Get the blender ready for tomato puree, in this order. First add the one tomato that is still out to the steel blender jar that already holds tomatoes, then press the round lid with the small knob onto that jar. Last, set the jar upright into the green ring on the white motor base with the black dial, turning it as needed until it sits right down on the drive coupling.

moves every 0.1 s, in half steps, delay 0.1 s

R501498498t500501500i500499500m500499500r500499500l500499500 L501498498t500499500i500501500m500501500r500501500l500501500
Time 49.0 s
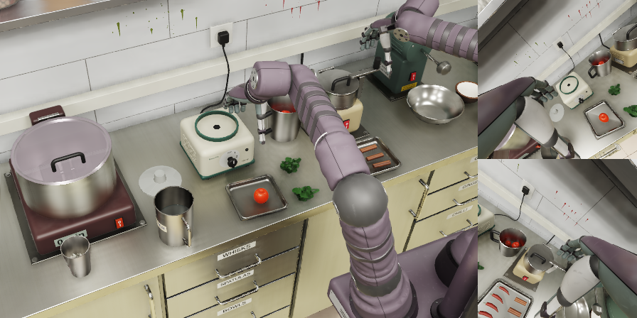C544 R605753620500600500460500592114t515476637i521609641m504609641r487610636l472611618e678704526 L511752543500600500539500408114t515524637i521391641m504391641r487390636l472389618e557703434

R493504491500498500500t500511502i500488500m500488500r500488500l501490503 L492504503501498498500t500489502i500512500m500512500r500512500l501510503
R478514480500492500500t500512502l501488502 L478512511503494497500t500488502l501512502
R454530464500486500500t500516501i500489500m500488500r500488500l500486501 L457524521504488495500t500484501i500511500m500512500r500512500l500514501
R431544451500480500500t500513500i500488500m500488500r500488500l500489500 L435536532507482494500t500487500i500512500m500512500r500512500l500511500
R415554438500474500500t500505500i500489500m500489500r500489500l500495500 L419546541507476492500t500488500i500512500m500512500r500512500l500511500
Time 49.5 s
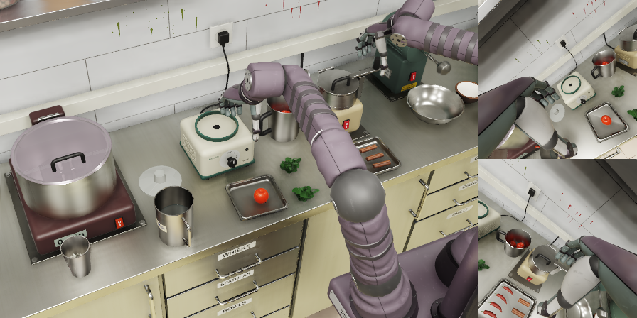C544 R599757616500600500454500589083t515495640i521593641m504593641r487593636l473593621e677704526 L505756547503600502545500411083t515505640i521407641m504407641r488407636l473407621e556702439

R407558432500472500500t500504500i500495500m500495500r500495500l500496500 L410552546510474491500t500495500i500510500m500510500r500510500l500505500
R404560429500470500500m500501500r500497500 L406554546510472491500t500497500m500505500r500505500l500504500
R404560429500472500500t500510501i500497500m500499500 L407554549512472492500t500496500i500502500m500501500
R404562429499470502500t500501500i500499500m500499500 L404554550510472491500t500487500i500505499m500502499r500501500
R406562430499470502500t500506501i500495500m500496500 L404554550510474491500t500497501i500503500m500502500
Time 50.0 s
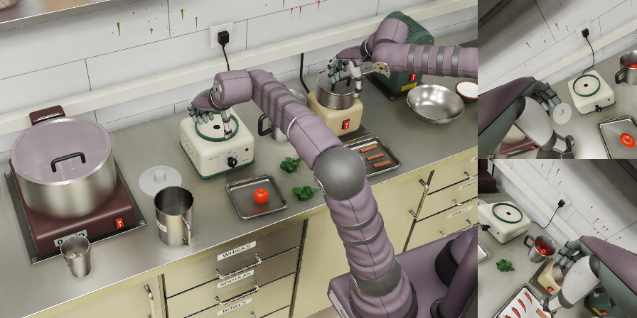C544 R578771601501600500437501577068t515502640i521586641m504587641r488586636l473589621e671704528 L486768558509599510562502421062t515495640i521418640m504417640r488416636l473414621e549704455

R406560430501470503500t500496500i500500499m500498500 L405554548511474489500t500504500i500499500m500501500
R406562430500472500500i500501500m500499500 L405554548512472492500
R404562427500472500500t500496499i500502500 L407556549512472492500i500498500
R406562430500472500500 L409556549512472492500
R406560430499470502500 L412562547510474491500
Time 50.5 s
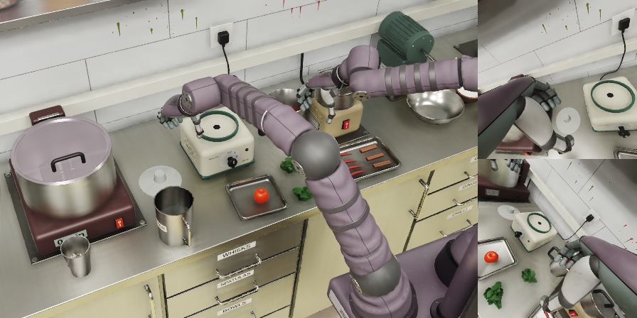C544 R557784587501600500421501562071t515499640i521586641m504585641r488586636l473589621e660707531 L465780569514597519576502435066t515499640i521417640m504418640r488417636l473414621e539711474

R406560430499470502500 L416568544510476491500
R406560430499470502500 L423578540509478493500
R406564430499472502500 L431588537509480493500
R408568433501472503500 L442596531507482494500
R416578436501474503500e424542517 L454604524506484496500
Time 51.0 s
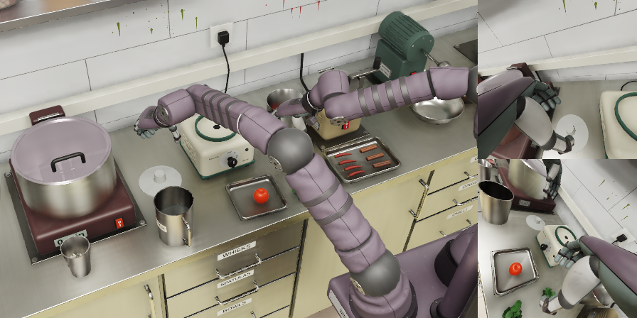C544 R536798572500600500410500543071t515499639i521586640m504585641r488586636l473589621e645713535 L449797578516595528586500448066t515499640i521417640m504418640r488417636l473414621e529724488

R427592445500478500500 L467610517
R441604455500482500500 L478616511503492499500
R456614465499486502500 L489614506
R471616475499490502500 L497610503
R486604486 L501592498
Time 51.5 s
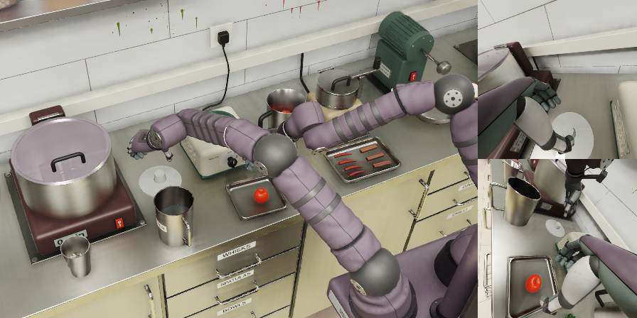C544 R523820563500600500405501531071t515499639i521586640m504585641r488586636l473589621e629722536 L443822581516594530588500453066t515499640i521417640m504418640r488417636l473414621e523736496

R496582494 L503568499
R501550498 L503542497
R503524499
hold
hold
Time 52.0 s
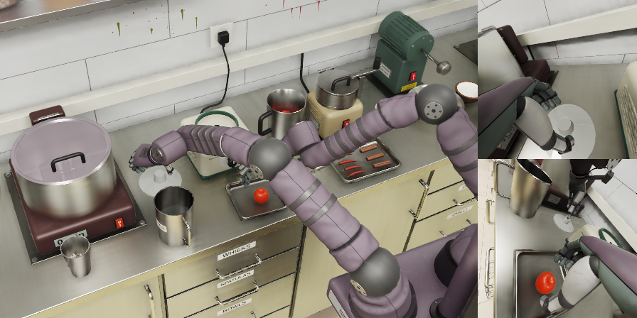C544 R522832562500600500405500530071t515499639i521586640m504585641r488586636l473589621e622725532 L443832581516594530589500453066t515499640i521417640m504418640r488417636l473414621e522740498

L503498499
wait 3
R504496500 L504494500
R505496498
L505494498
hold
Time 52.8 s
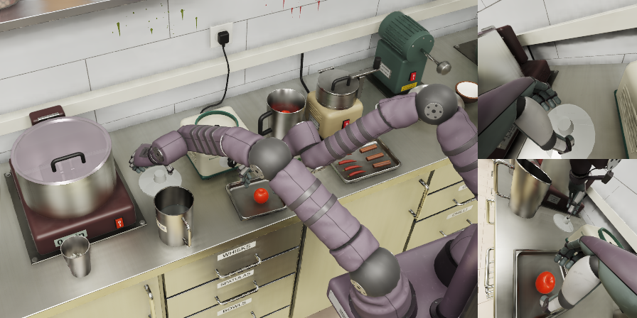C544 R522832562500600500405500530071t515499639i521586640m504585641r488586636l473589621e622724532 L443831581516594530588500453066t515499640i521417640m504418640r488417636l473414621e522740498

hold
hold
R503518499t500507500i500493500m500495500r500495500l500493500 L503514499t500493500i500507500m500507500r500507500l500507500
R503538499t500510500i500490500l500490500 L502532501t500497500i500502500m500501500r500506500l500506500
R503552499t500504500i500495500m500495500r500495500l500495500 L502546501t500487499i500506499m500503499r500505500l500505500
R501550498t500501500i500496500m500495500r500495500l500496500 L500542500t500498500i500505500m500505500r500505500l500505500
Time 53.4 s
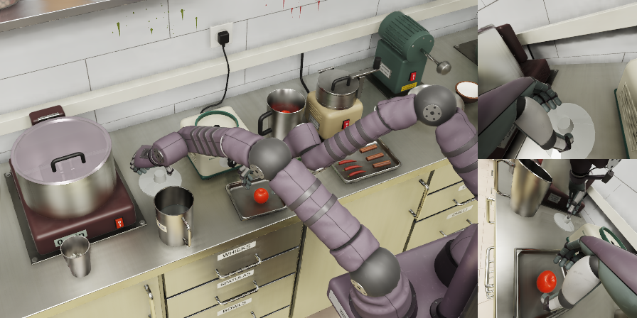C544 R522835562500600500405500530058t515506640i521578641m504581641r488582636l473581621e618726529 L444835581516594530588500453058t515494640i521421641m504421640r488422636l473420621e521742499

R503534499m500495500r500495500 L503528499m500505500r500505500
Rt500502500 Lt500502501i500504501m500504501l500503500
Rt499500500m500499500 Lt500498500i500503500m500503500
Rt500506500i500496500m500498500 Lt500496500
Rt500502500i500499500m500500499 Lt500494499i500504499
